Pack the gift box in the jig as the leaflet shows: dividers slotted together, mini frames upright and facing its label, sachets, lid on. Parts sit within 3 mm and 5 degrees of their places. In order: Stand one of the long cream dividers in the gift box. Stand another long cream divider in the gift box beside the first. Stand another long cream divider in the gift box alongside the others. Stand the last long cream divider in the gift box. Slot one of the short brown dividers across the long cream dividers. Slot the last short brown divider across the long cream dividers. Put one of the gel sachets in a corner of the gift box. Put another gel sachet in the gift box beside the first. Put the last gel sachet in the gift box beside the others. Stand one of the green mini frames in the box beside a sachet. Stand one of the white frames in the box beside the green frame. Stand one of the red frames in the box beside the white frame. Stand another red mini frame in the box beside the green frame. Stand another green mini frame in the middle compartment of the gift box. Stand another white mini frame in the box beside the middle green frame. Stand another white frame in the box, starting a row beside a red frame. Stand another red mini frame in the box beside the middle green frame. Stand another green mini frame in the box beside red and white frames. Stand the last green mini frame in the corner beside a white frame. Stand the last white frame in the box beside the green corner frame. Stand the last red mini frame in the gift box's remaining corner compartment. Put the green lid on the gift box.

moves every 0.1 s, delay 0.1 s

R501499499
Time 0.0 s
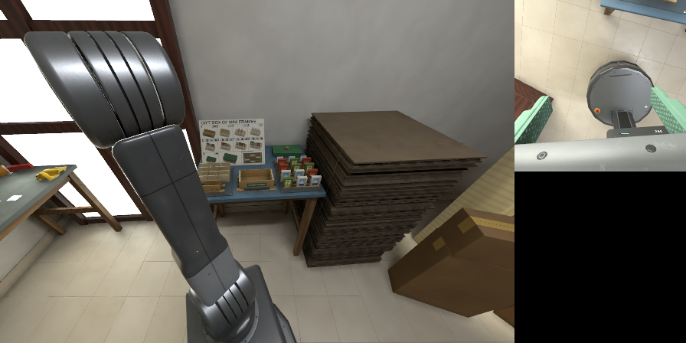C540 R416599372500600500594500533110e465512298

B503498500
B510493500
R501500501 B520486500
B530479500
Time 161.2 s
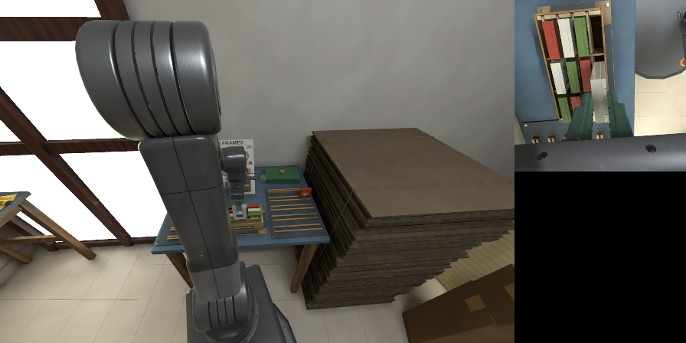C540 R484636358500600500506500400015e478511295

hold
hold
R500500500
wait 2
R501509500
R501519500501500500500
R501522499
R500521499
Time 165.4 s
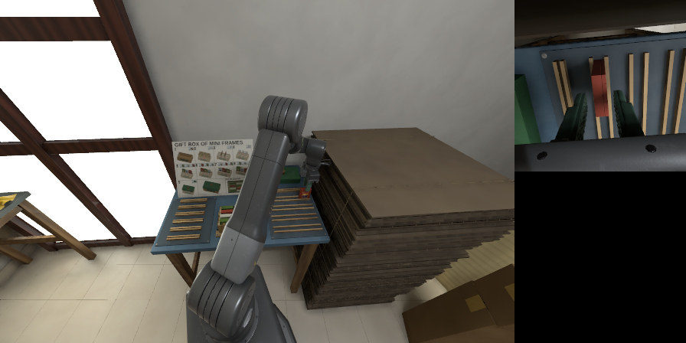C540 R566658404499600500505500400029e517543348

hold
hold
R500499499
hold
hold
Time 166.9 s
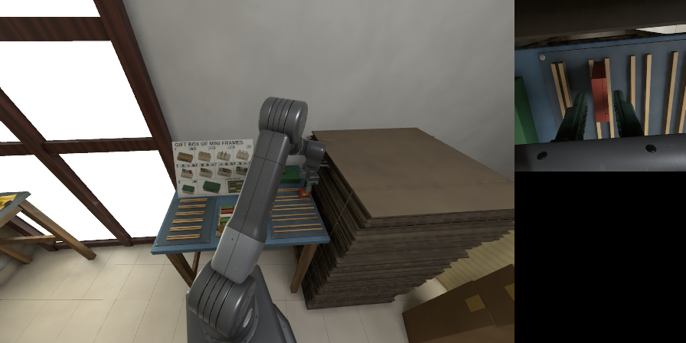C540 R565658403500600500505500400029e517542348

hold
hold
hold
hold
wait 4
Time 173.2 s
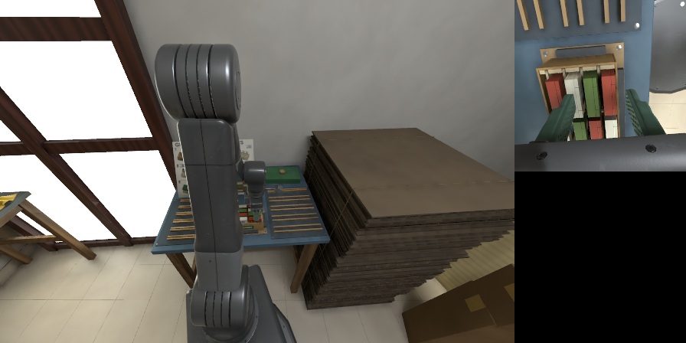C540 R502651365500600501506501400056e484516318

R522497549500501500500
R522499548500501500500
R522499548500501500500
R522499548500501500500
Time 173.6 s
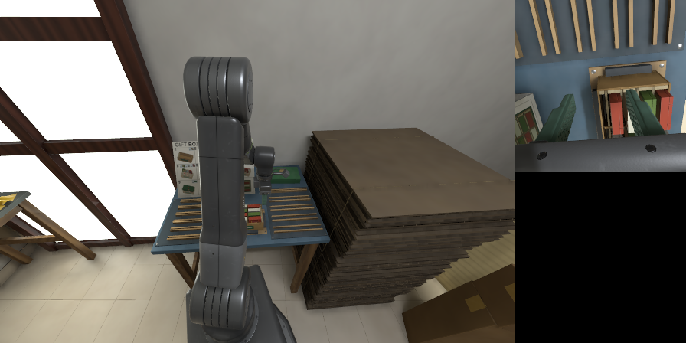C540 R512650386499600501504501400056e488523331

R521499548500502499500
R521499548
R521499548
R522499548500501500500
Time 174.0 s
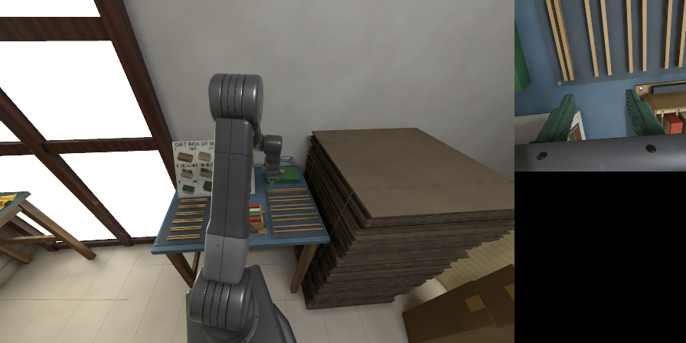C540 R522650407500600500502500400056e493532345

R522499548500502500500
R521499548
R521498547501501500500
R521502546
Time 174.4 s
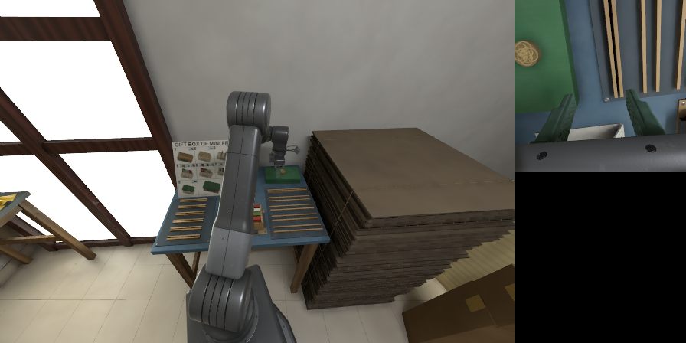C540 R532649429500600499500499400056e499545358

R520509545
R516517538
R511523525
R506523513
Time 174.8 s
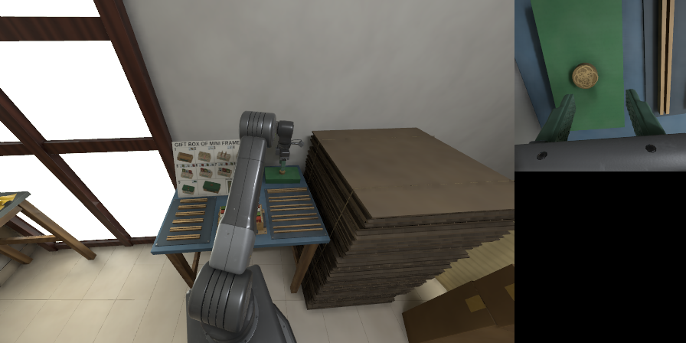C540 R540655446499600499500499400056e504563370

R503517505
R500510500
hold
hold
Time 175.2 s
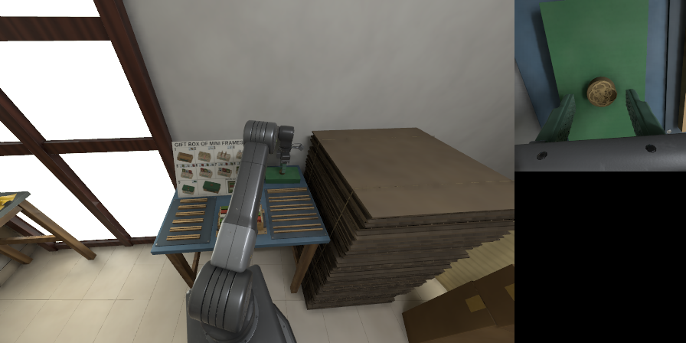C540 R541662449500600500500500400056e504566372

hold
R500499499
hold
R500498498
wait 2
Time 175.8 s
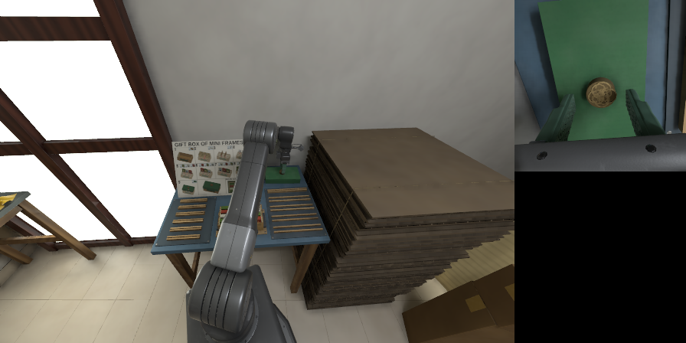C540 R541662449500600500500500400056e504566372

hold
R499507499
R499514498
R500514498
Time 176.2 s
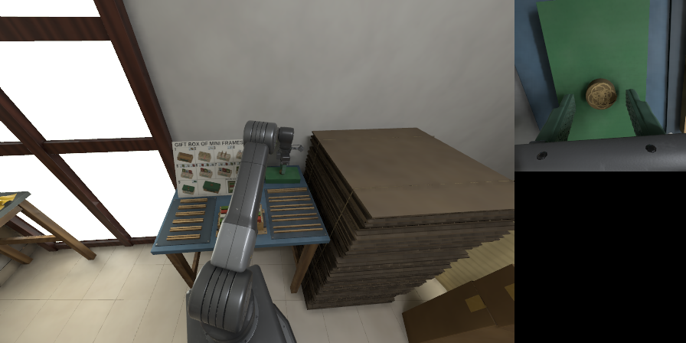C540 R541665449500600500500500400056e505567372

R500509499
R499505499
hold
hold
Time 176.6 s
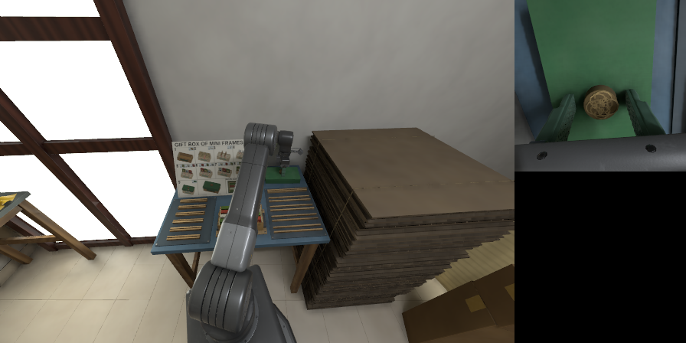C540 R541668449500600500500500400056e505569373

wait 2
R500499499500500500460
R500499499500500500460
R500499498500500500460
hold
R499498499500500500460
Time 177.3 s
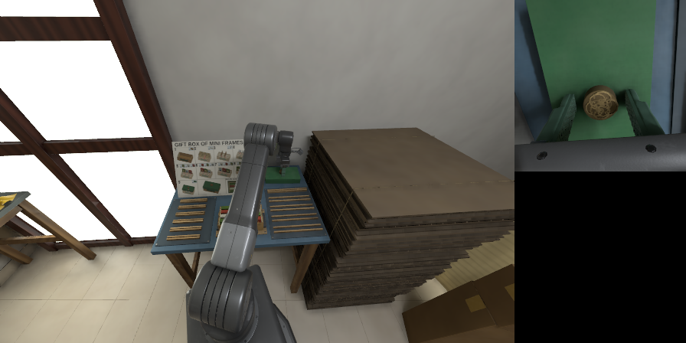C540 R541668448500600500500500400035e505569373

R499499499500500500465
R499497499
R500487499
R500475498
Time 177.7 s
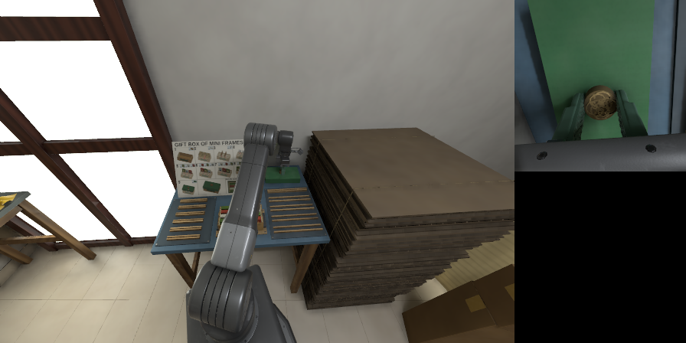C540 R541666448499600500500500400033e505568372

R500461494
R500452489
R501454476
R502464463
